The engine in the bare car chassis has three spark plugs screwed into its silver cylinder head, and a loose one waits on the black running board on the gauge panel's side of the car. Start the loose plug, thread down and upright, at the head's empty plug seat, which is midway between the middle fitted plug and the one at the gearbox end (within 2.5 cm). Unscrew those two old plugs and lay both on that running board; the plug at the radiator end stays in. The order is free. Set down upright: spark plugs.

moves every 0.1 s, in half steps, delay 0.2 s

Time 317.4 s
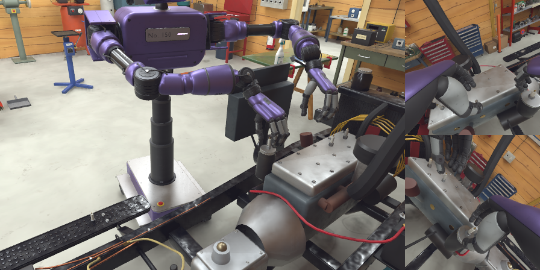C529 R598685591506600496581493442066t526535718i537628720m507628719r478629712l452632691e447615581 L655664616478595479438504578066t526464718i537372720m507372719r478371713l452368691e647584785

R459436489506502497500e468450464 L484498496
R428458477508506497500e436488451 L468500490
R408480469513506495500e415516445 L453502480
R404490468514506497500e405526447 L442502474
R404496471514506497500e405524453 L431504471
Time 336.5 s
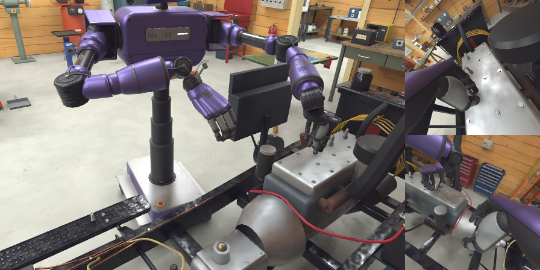C529 R535667571524595519570497429066t526536718i537628720m507628719r478629712l452632691e374617554 L660697587501600500429501429011t527437718i537401720m507399719r478405713l451402691e620592679

L497496503500584503500e545482569
L499496504499592504500i499512496
L499496507497598503500e552486597
L499496507496600504500
L500496508496594504500
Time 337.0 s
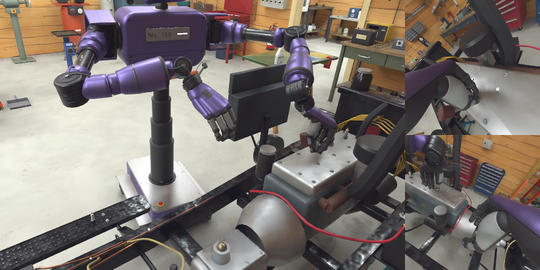C529 R535667571524595520570497429066t526536718i537628720m507628719r478629712l452632691e374617554 L658697587501600502401501512009t527437718i537403719m507399719r478406713l451403691e638582707

L500496508496586504500e531512587
L503496508494576503500
Re508506500 L503496508494566503500e513512545
L504496507493556504500t501480493i499510496m501507497e507510528
L506496505496550504500
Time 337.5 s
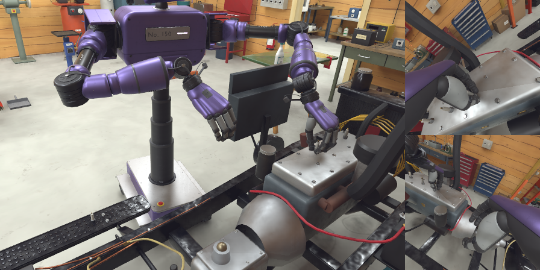C529 R535667571524595519570497429066t526536718i537628720m507628719r478629712l452632691e374617554 L657697588501600503440499580009t527436718i537403719m507399719r478406713l451403691e646581732

L504496504494544503500
L504496504496540502500
L504496504496536502500
L506496503497534503500
L506494503497532503500
